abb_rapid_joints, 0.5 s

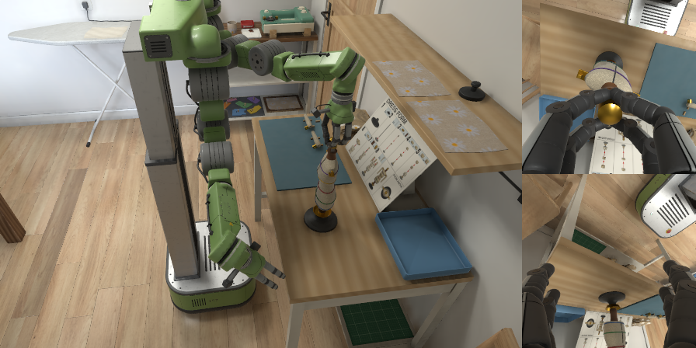R joints 89 -6 84 12 145 145 -92, 178 -568 121, 36 37 -86, -64 76 6, 126, tips 18 -74 147, 18 74 147, -18 74 147, -18 -74 147. L joints -55 80 9 22 57 -144 31, 449 -321 369, 0 0 -100, -17 98 0, 0, tips 20 7 144, 18 -5 144, -18 -5 144, -18 7 144. Torso joints 754. Base. Camera 84 -1189 1049, 12 74 -67, 99 -15 1
T_ROB_R: MoveAbsJ [89.2,-5.9,84.0,12.0,145.3,145.0,-91.8], vmax, fine, tool0;
T_ROB_R: g_MoveTo 126.1;
T_ROB_R: Set_thumb [18.4,-73.8,146.7];
T_ROB_R: Set_index [18.4,73.7,146.7];
T_ROB_R: Set_middle [-18.4,73.7,146.7];
T_ROB_R: Set_ring [-18.4,-73.7,146.7];
T_ROB_L: MoveAbsJ [-54.5,80.3,8.9,21.7,56.9,-143.9,31.4], vmax, fine, tool0;
T_ROB_L: g_MoveTo 0.0;
T_ROB_L: Set_thumb [19.5,7.1,144.2];
T_ROB_L: Set_index [18.4,-5.2,144.0];
T_ROB_L: Set_middle [-18.4,-5.0,144.1];
T_ROB_L: Set_ring [-18.4,7.5,144.4];
Set_torso [754.4];
Set_base [0.0,0.0,0.0];

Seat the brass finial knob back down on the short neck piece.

T_ROB_R: Set_index [18.4,73.6,146.7];
T_ROB_R: Set_middle [-18.4,73.6,146.7];
T_ROB_R: Set_ring [-18.4,-73.6,146.7];
T_ROB_L: MoveAbsJ [-54.6,77.9,9.9,23.0,56.5,-143.4,31.1], vmax, fine, tool0;
T_ROB_L: Set_thumb [18.4,-0.8,140.5];
T_ROB_L: Set_index [18.4,8.9,136.7];
T_ROB_L: Set_middle [-18.4,8.9,136.6];
T_ROB_L: Set_ring [-18.4,-8.5,136.6];
Set_base [0.0,-0.1,0.0];
